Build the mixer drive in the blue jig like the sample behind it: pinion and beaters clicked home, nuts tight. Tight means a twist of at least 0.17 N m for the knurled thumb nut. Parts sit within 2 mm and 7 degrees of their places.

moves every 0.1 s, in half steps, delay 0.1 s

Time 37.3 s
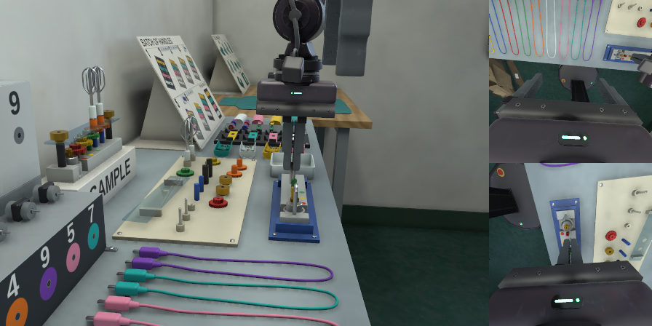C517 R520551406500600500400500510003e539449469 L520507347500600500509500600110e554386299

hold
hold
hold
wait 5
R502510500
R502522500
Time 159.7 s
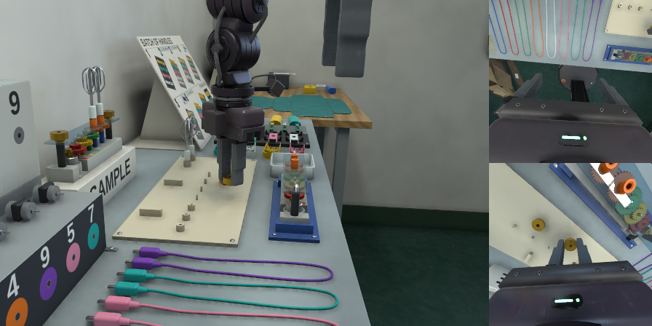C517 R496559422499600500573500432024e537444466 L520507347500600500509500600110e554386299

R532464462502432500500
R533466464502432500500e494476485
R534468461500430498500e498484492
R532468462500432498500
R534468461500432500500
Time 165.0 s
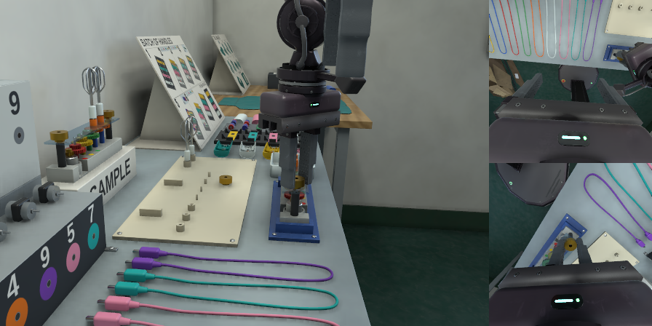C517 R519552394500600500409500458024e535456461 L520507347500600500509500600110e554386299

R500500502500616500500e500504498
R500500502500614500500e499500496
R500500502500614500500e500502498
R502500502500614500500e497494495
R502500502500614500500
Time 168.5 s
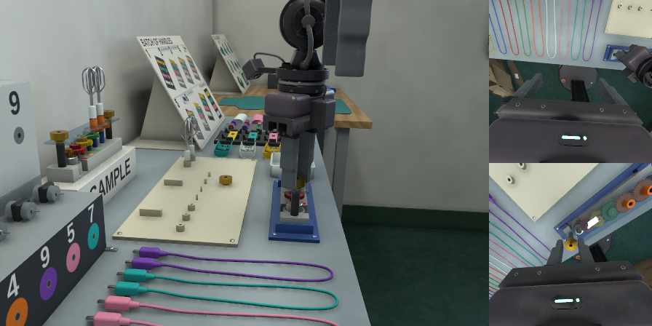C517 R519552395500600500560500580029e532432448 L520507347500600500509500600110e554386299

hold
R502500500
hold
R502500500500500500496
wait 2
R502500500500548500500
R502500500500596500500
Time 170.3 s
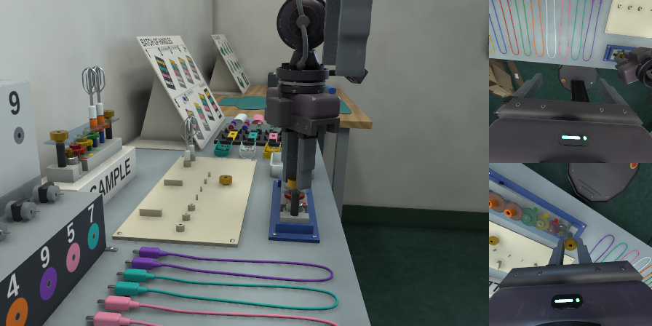C517 R519552394500600500528500404024e533450459 L520507347500600500509500600110e554386299

R502500502500614500500
R502500502500614500500e506526509
R502500500500614500500
R502500500500614500500e500504498
R500500500500614500500e497496497
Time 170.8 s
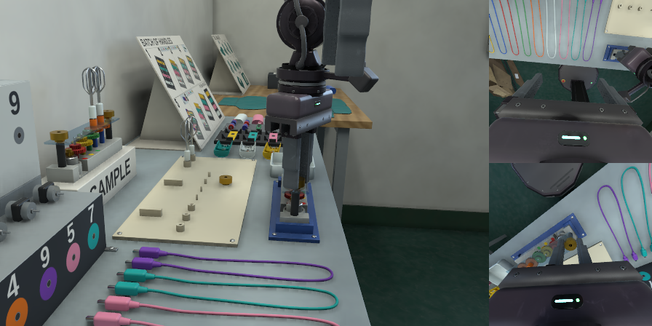C517 R519552395500600500428500431024e535456461 L520507347500600500509500600110e554386299

R500500500500614500500e500500500
R502500500500614500500e500500500
R502500500500614500500e500502500
R502500502500614500500e500500500
R502500502500614500500
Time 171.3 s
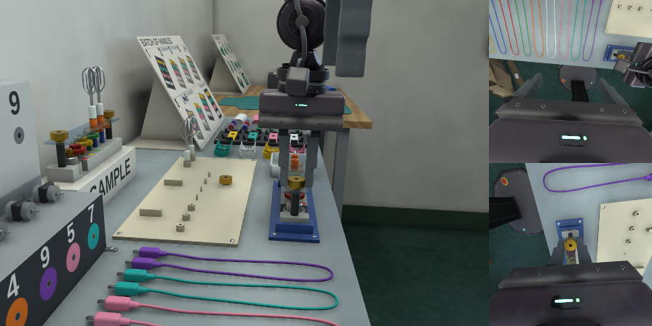C517 R519552394500600500405500533024e534456461 L520507347500600500509500600110e554386299

R502500500500614500500e500502500
R502500500500606500510e497494497
R502500500500566500505
hold
hold
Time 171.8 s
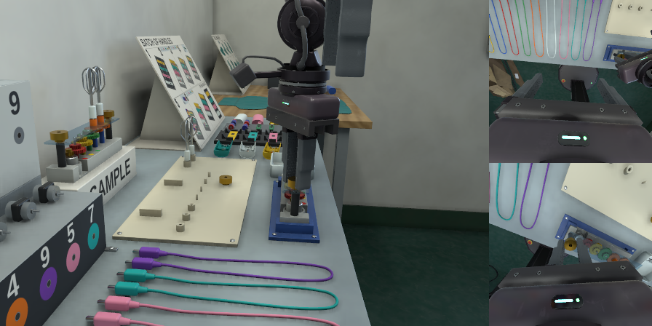C517 R519552395500600500461500592024e534456461 L520507347500600500509500600110e554386299

hold
hold
R502498500500492500500
R502498500500452500500
R502498502500408500500e494476491
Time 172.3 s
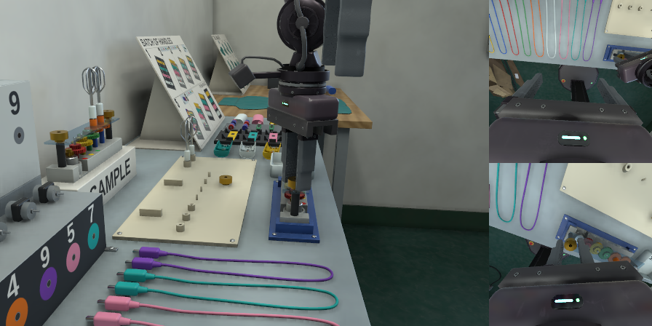C517 R519552395500600500454500589029e534455461 L520507347500600500509500600110e554386299

R502498500500390500500
R502498500500388500500
R502498502500386500500e494472491
R502500502500386500500
R502500500500386500500
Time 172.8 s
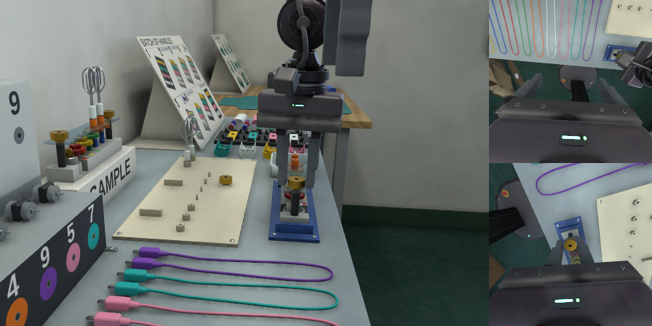C517 R519552395500600500400500505029e533448458 L520507347500600500509500600110e554386299

R502500500500386500500e494470485
R502498500500386500500
R502498500500386502500
R502498500498386500500e497466480
R502498500498386500500
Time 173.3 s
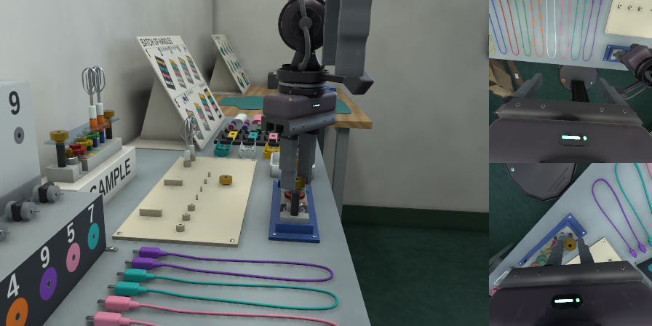C517 R519552394500600500450500413029e532439453 L520507347500600500509500600110e554386299

R502498502500388500500
R502498502500386500500
R500498500500386500500e498484484
R502498500500388502500
R502500502500388500500e499498496
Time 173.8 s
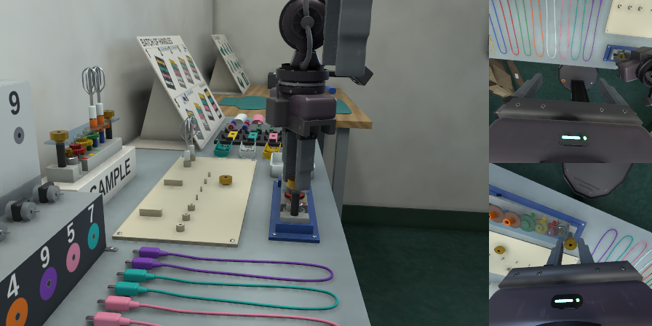C517 R519552395500600500554500416029e531432448 L520507347500600500509500600110e554386299

R502498500500386500500e499512506
R502500500498386500500e499508506
R502500502498386500500e500502500
R502500502500386500500e499498496
R502498500500386500500e500502498
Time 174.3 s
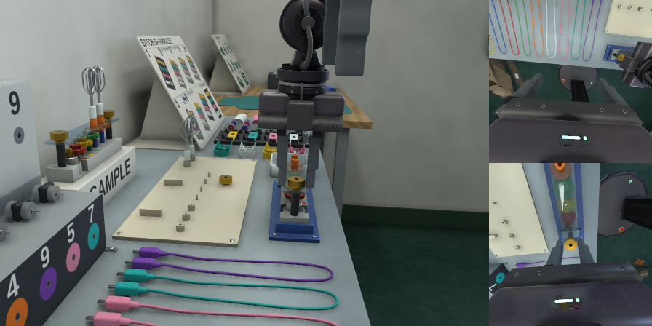C517 R519552395500600500600500508029e531433449 L520507347500600500509500600110e554386299

R500498500500386502500
R502498500500394502492
R502498500500434500500
hold
R502498502500498500500
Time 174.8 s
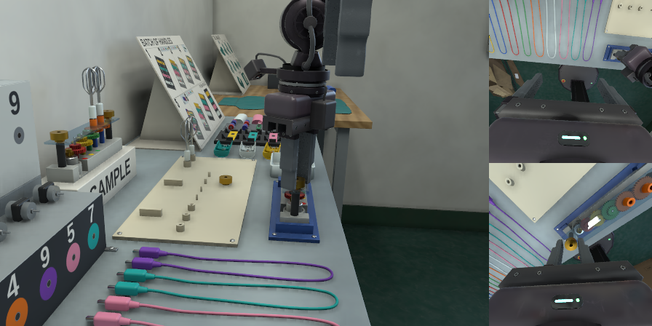C517 R519552395500600500560500580024e532430446 L520507347500600500509500600110e554386299

hold
hold
R502498500500500500496
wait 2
R502498500500548500500
R502498500500596500500
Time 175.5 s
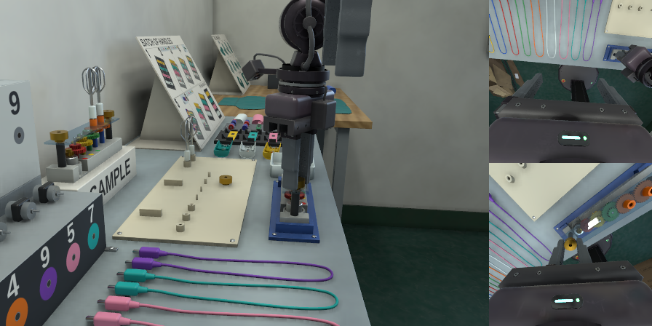C517 R519552394500600500564500577024e531431447 L520507347500600500509500600110e554386299

R502498502500612500500
R502498502500614500500
R502500500500614500500
R502500500500614500500
R502498500500614500500
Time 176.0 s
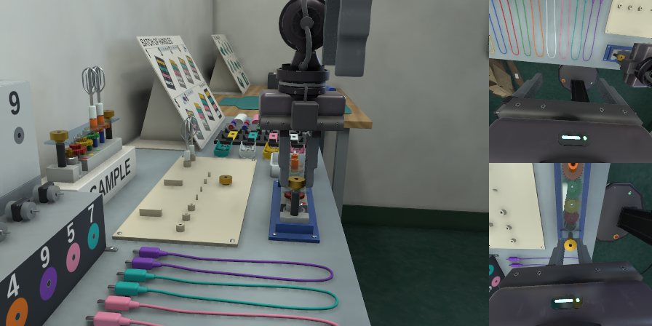C517 R519552395500600500598500480024e532441454 L520507347500600500509500600110e554386299

R502498500500614500500e503530514
R502498500498614500500
R502498500498614500500
R502500500500614500500e502526510
R502500502500614500500
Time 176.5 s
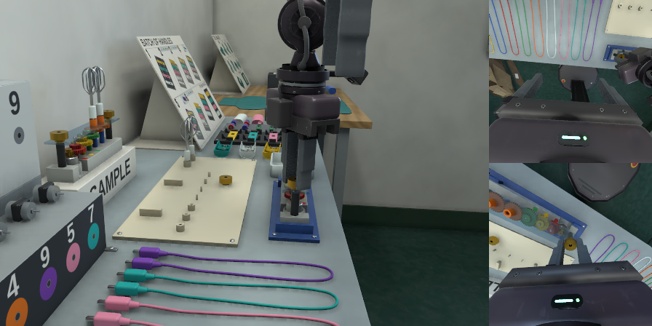C517 R519552394500600500528500404024e533449458 L520507347500600500509500600110e554386299

R502500502500614500500
R502498500500614500500
R502498500500614500500e506526509
R502500500500614500500
R502500500500614500500e500504500
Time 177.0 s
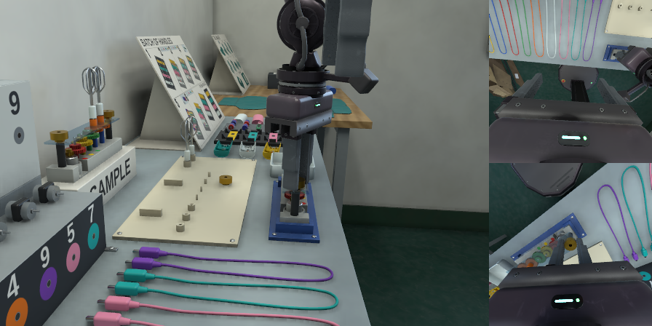C517 R519552395500600500427500431024e535457461 L520507347500600500509500600110e553386299

R502498500500614500500e498494498
R500498500500614500500e500502502
R502498500500614500500e500502500
R502498500500614500500e500502500
R502498500500614500500e497492497
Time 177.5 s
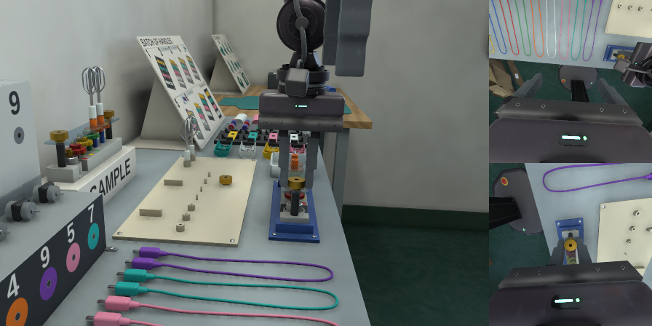C517 R519552395500600500406500533024e535456461 L520507347500600500509500600110e554386299

R502498500500614500500
R502498500500606500510
R502498500500566500505
hold
hold
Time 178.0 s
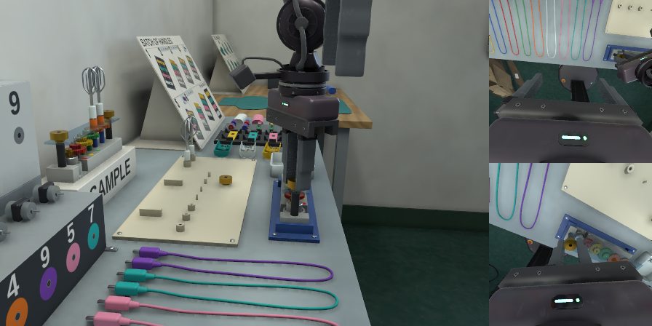C517 R519552394500600500461500592024e535459461 L520507347500600500509500600110e554386299

hold
R502500502500500500500
R502500502500492500500
R502500502500452500500e498486498
R502498500500408500500
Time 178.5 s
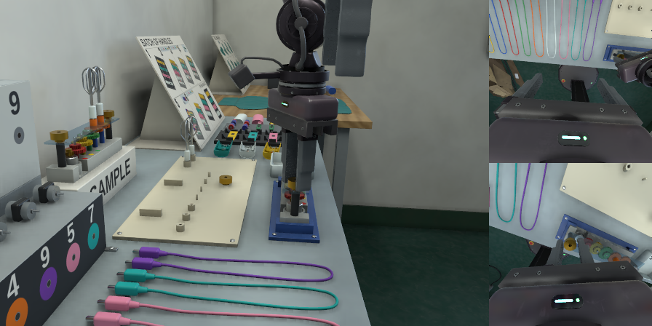C517 R519552395500600500454500589029e535457461 L520507347500600500509500600110e554386299

R502498498500390502500e491470490
R502500500500388500500
R502498500500386500500
R502498500500386500500e496472491 Le495502503
R502498502500386500500
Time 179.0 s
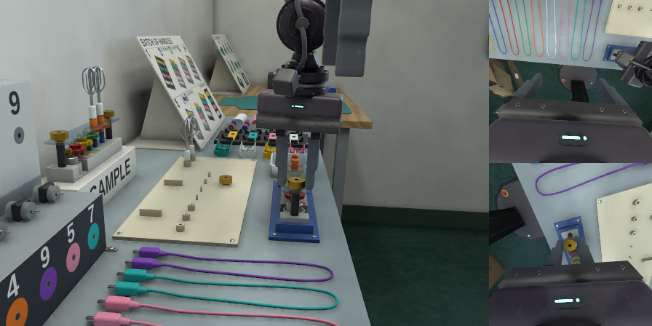C517 R519552394500600500400500505029e533450459 L520507347500600500509500600110e554386299

R502498502500386500500
R502498500500386500500e494470485
R502498500498386500500
R502498500500386500500
R502500500500386502500e495468479
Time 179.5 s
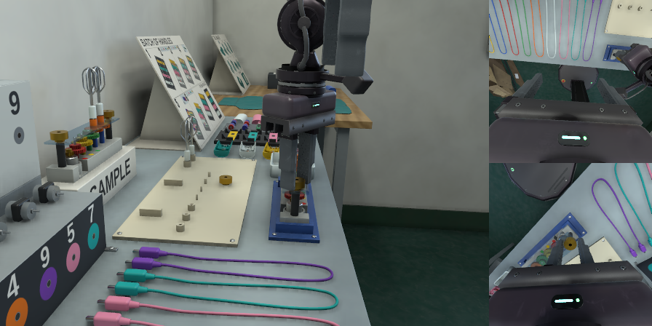C517 R519552395500600500450500413029e532442455 L520507347500600500509500600110e554386299

R502498500500386500500
R502498500500388500500
R502498500498388500500e499468478
R502500502500386500500e499478486
R502498502500386500500e500490492
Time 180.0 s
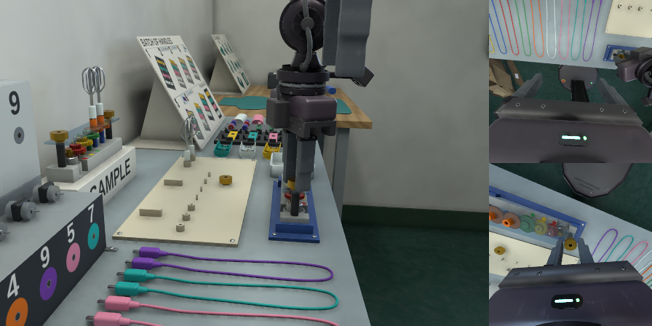C517 R519552394500600500554500416029e531434449 L520507347500600500509500600110e554386299

R502498502500386500500e500502500
R502498500500386500500
R500500500500386500500e499498496
R500500500498386500500e500506502
R502498502498388500500e500502502
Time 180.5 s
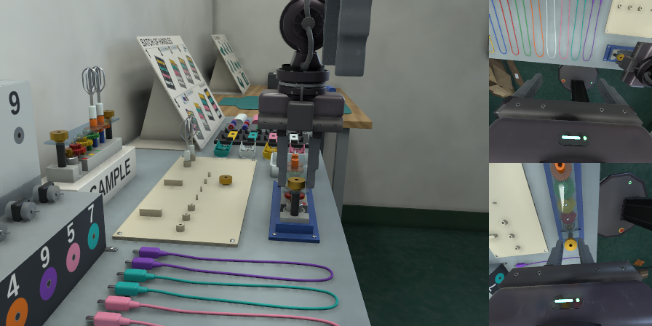C517 R519552395500600500600500509029e531433449 L520507347500600500509500600110e554387299

R502498502500386502500e499504504
R502498500500394502492
R502500500500434500500
hold
hold
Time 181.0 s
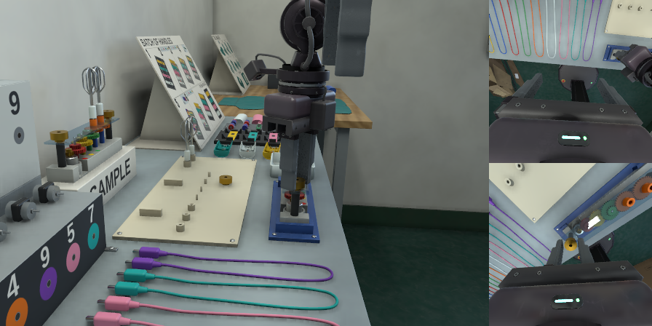C517 R519552395500600500560500580028e531432448 L520507347500600500509500600110e554386299

R502498500500500500500
hold
R502498500500500500496
hold
hold
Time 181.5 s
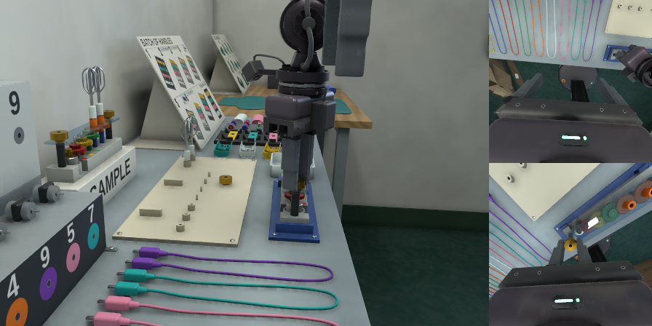C517 R519552395500600500560500580024e531432448 L520507347500600500509500600110e554386299

R502498500500548500500
R502498500500598500500
R502498500500614500500
R502498500500614500500
R502498500498614500500
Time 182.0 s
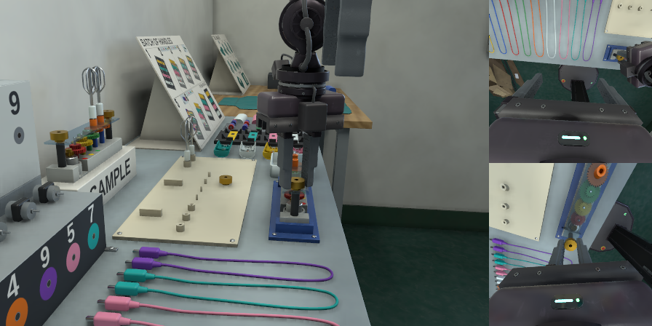C517 R519552395500600500599500512024e531439453 L520507347500600500509500600110e554386299

R502498500498612500500
R502498500500614500500
R502498500500614500500
R502498500500614500500
R500500500500614500500e502524510
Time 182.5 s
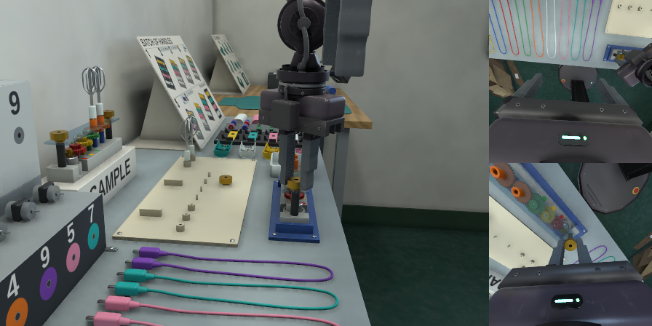C517 R519552395500600500557500418024e533448458 L520507347500600500509500600110e554386299

R500500500500614500500
R502498500500614502500
R502498500500614502500
R502500502500614500500
R502500502498614500500e506518507
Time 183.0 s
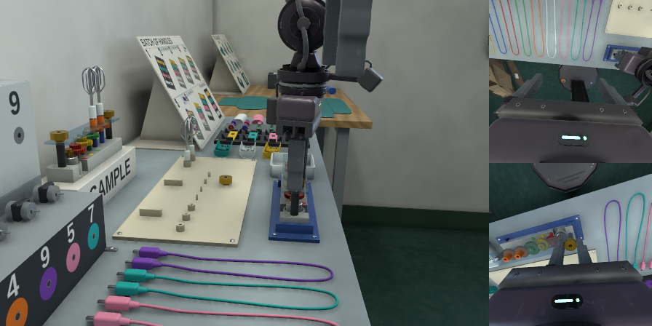C517 R519552395500600500453500412024e534456460 L520507347500600500509500600110e554387299

R502500500498614500500e500496498
R500498500500614500500
R500498500500614500500e500502500
R502498500500614500500e500500500
R502498502500612500500e500500498
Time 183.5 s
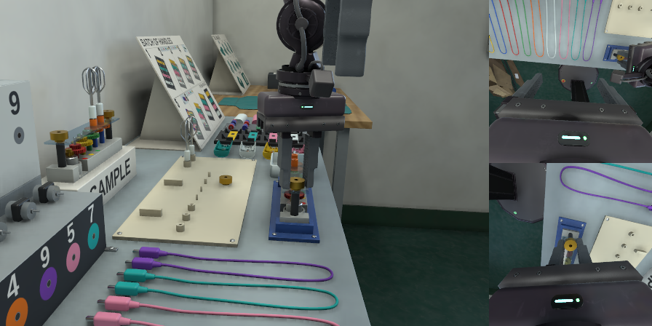C517 R519552394500600500400500501024e534456461 L520507347500600500509500600110e554386299

R502498502500614500500e500498502
R502498502500614500500e500502500
R502500500500614500500e500500500
R502500500500606500510e500502500
R502498500500566500505
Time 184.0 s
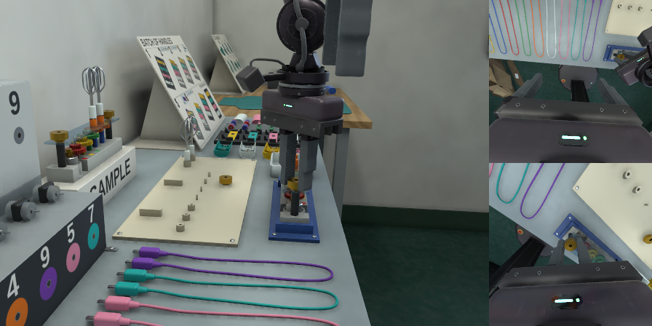C517 R519553395500600500452500588024e535456461 L520507347500600500509500600110e554386299

hold
hold
R502498502500500500500
hold
R502500500500492500500
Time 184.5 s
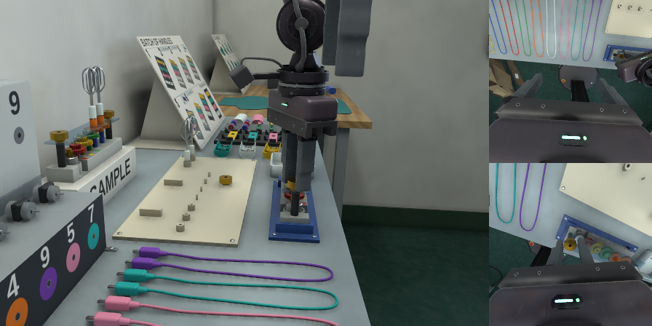C517 R519552395500600500461500592029e535457461 L520507347500600500509500600110e554386299

R502500500500452500500
R502498500500408500500e494478493
R502498500498390500500
R502498500500386500500e493470489
R502498502500386500500
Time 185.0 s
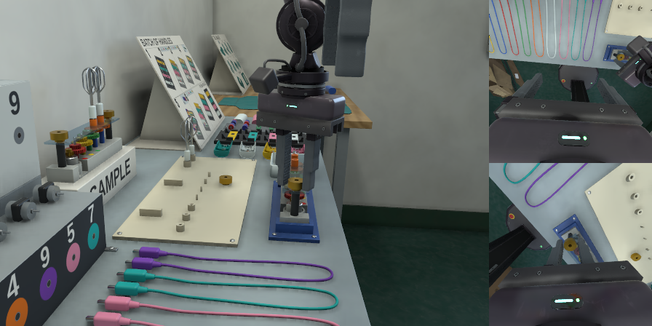C517 R519552395500600500407500536029e533451459 L520507347500600500509500600110e554386299

R502498500500386500500
R504500499500386502500e494472485
R502498500500386502500 Le497502503
R502498502500386500500
R502498500500386500500
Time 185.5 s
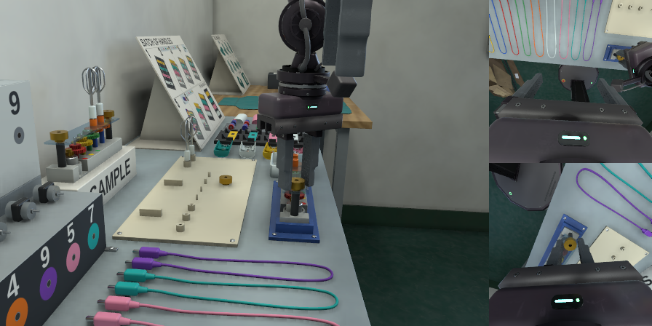C517 R519552394500600500425500434029e532443455 L520507347500600500509500600110e554386299

R502500500500386500500
R502498500500386500500e497470478
R502498502500386500500
R502498502500388500500
R502498500498388500500e499482488
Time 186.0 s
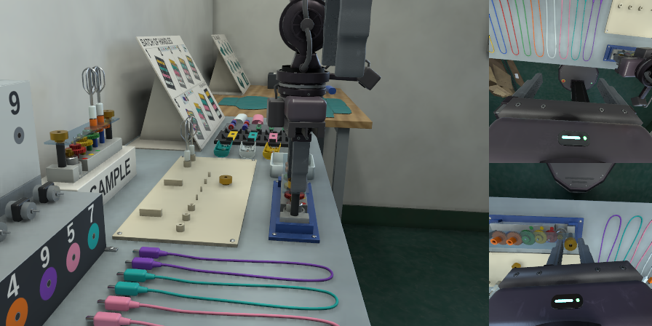C517 R519552395500600500523500403029e531435450 L520507347500600500509500600110e554387299

R502498500500386500500e498490490
R500498502500386500500e499498496
R500500502500386500500e500500500
R502500500500386500500e500500498
R504498499500386500500e500500498
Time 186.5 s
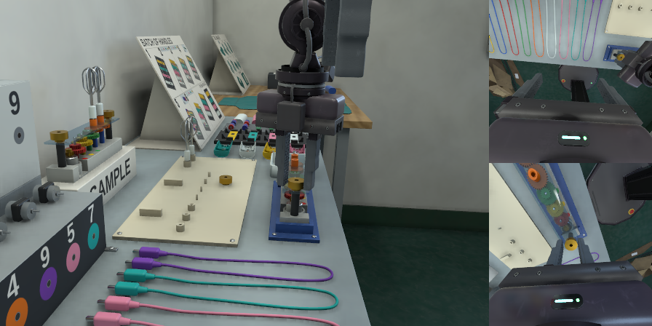C517 R519552395500600500597500476029e531433449 L520507347500600500509500600110e554386299

R502498500498386500500e500498500
R502498500498388500500e500502500
R502500502500388502500e499496494
R502500502500394502487
R500498500500434500500
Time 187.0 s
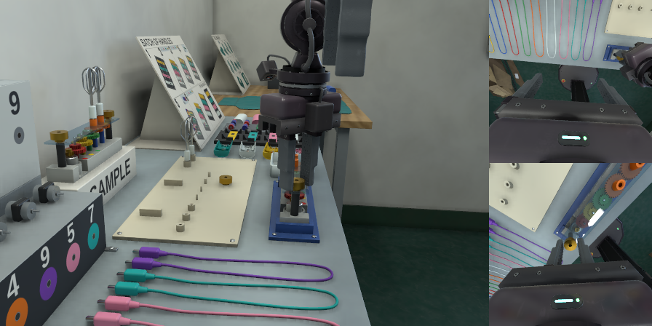C517 R519553395500600500568500573029e531431447 L520507347500600500509500600110e554386299

R502498500500478500500
hold
R502498500500500500500
hold
hold
R502498500500500500490
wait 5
R502498502500548500500
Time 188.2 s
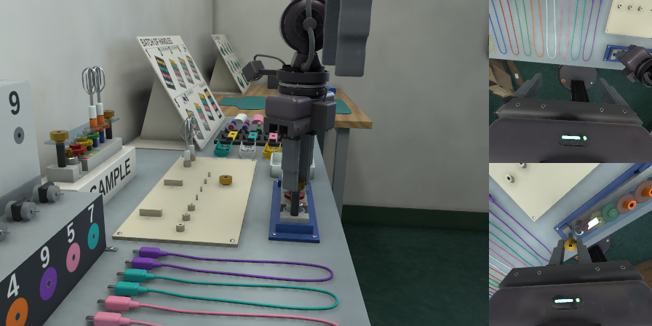C517 R519552395500600500560500580023e531430447 L520507347500600500509500600110e554386299

R502498502500598500500
R502500500500614500500
R502500500500614500500
R502498500498614500500
R502498500498616500500
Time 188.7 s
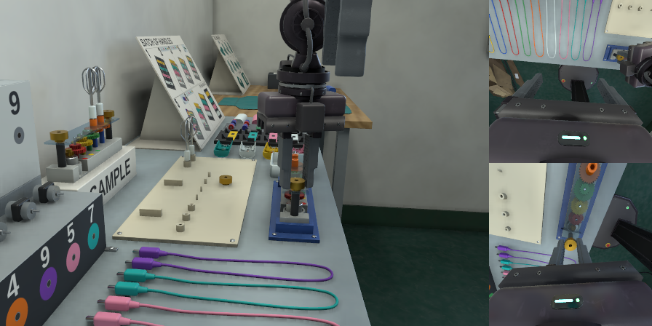C517 R519552395500600500600500501023e532440453 L520507347500600500509500600110e554386299

R502500500500616500500e502526516
R502500500500614500500 Le495502503
R500500500498614500500
R500500500500614500500
R500500500500616500500e505526511 Le498500502
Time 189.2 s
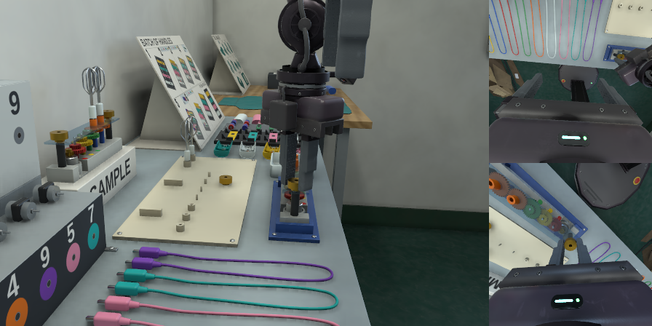C517 R519553395500600500546500411023e533448458 L520507347500600500509500600110e554386299

R502500500500616500500
R502500500500614502500
R502500500500614502500
R500500502498614500500e506522507
R500500502498614500500
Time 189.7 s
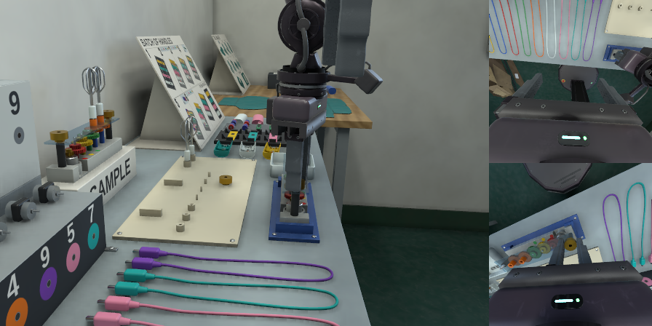C517 R519553394500600500442500419023e534455460 L520507347500600500509500600110e554386299

R500498502500616500500e500502500
R500498500500616500500
R502498500500614500500e500500500
R502500500500612502500e500498500
R502500500500600500500
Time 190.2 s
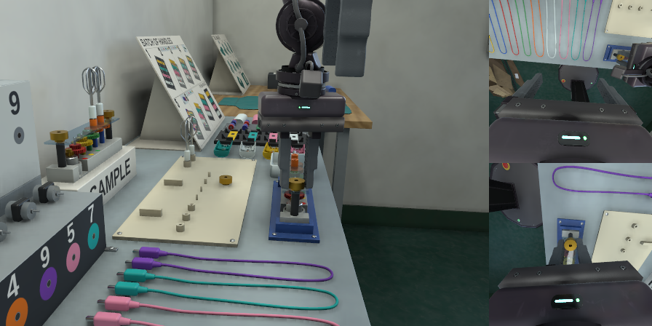C517 R519553395500600500401500514023e535457461 L520507347500600500509500600110e554386299

R500498500500586500500e498492498
R502498500500580500500
R502500500500580500500e500504502
R502500500500580500500
R502500502500574500500
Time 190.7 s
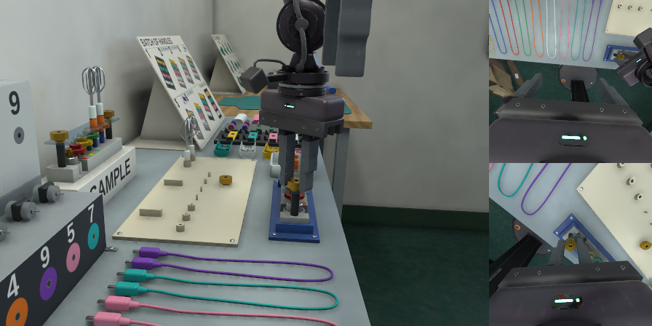C517 R519553394500600500441500581024e535457461 L520507347500600500509500600110e554387299

R502500502500546500500
hold
R502498500500506500500
hold
hold
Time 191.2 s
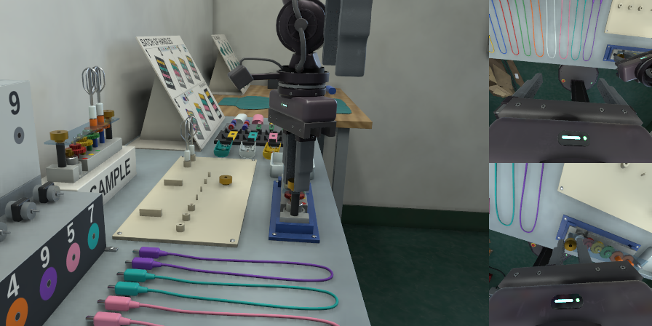C517 R519553395500600500465500594024e535459461 L520507347500600500509500600110e554387299

R502498500500530500500
R502498502500552500500
R502500502500538500500
hold
hold
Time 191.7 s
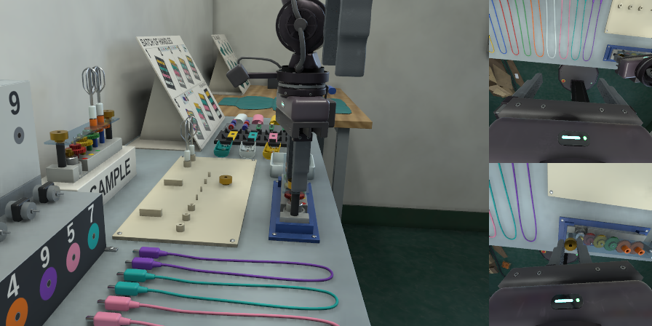C517 R519553395500600500489500599024e536461462 L520507347500600500509500600110e554386299

hold
hold
R502500500500500500510
R502500500500500500508
hold
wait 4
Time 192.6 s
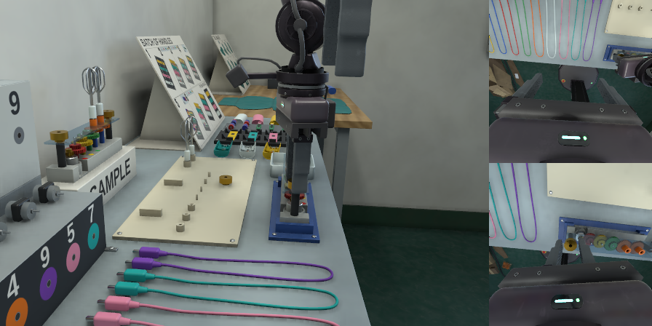C517 R519553395500600500489500599032e536461462 L520507347500600500509500600110e554387299

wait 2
R502484502e495474497
R499470504500496502500e497460503
R491474516500478502500e503466514
R485488534500458500503e509474523
R477494544500442498500e512478526
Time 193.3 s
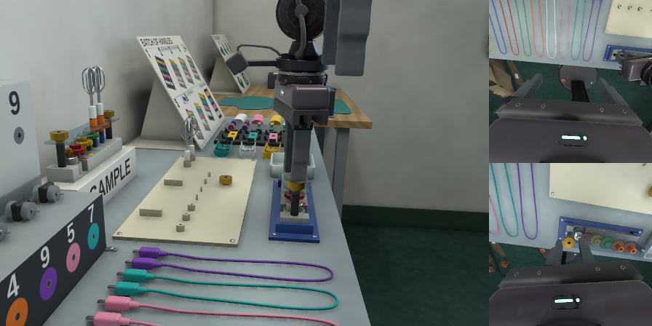C517 R517548397500600500478500597032e536453464 L520507347500600500509500600110e553386299

R472496549500434500500e514476527
R471498552500434500500
R473498551500434500500
R475498551500432500500
R472498549500432502500
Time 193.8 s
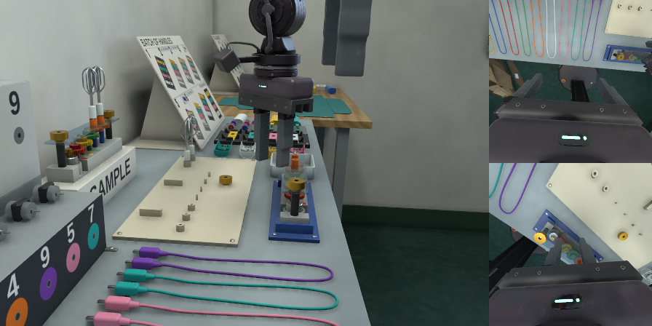C517 R509548411500600500425501566035e540448472 L520507347500600500509500600110e554386299

R473500551500432502500e512482516
R473498551500432500500e508480508
R472498549500432500500e508480508
R474498549500432502500e508482508
R474498549500432502500e505486505
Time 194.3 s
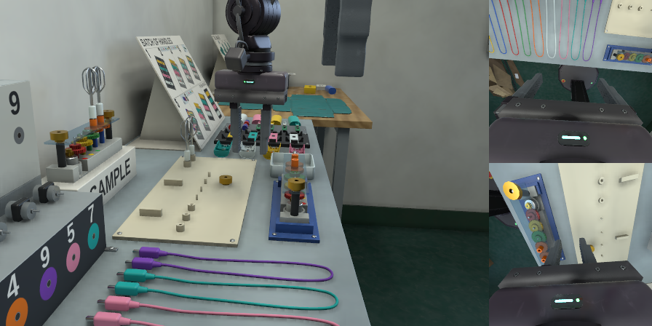C517 R501548425500600499400500507035e544443476 L520507347500600500509500600110e554386299

R472498549500434500500e502486502
R472500549500434500500e502484500
R474500547500434502500e499488496
R480510537500436502500e498512498
R488526527500440502500e496522499
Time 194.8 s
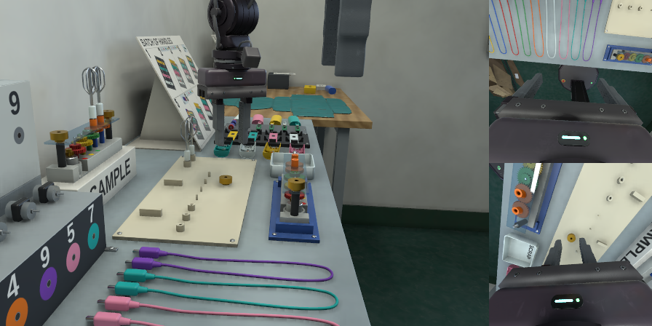C517 R493548439500600499415500447035e545440477 L520507347500600500509500600110e554386299

R495544513500438500500e490530494
R498550502502438500500e484534485
R502544498502452502500e487526487
R502528498500470502500e493522495
R504512499500484500500
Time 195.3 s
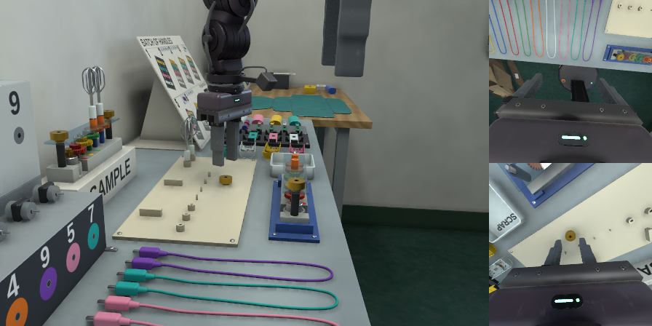C517 R492560442500600500453500412035e543447475 L520507347500600500509500600110e554386299

R504502499
hold
hold
hold
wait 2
R504516499
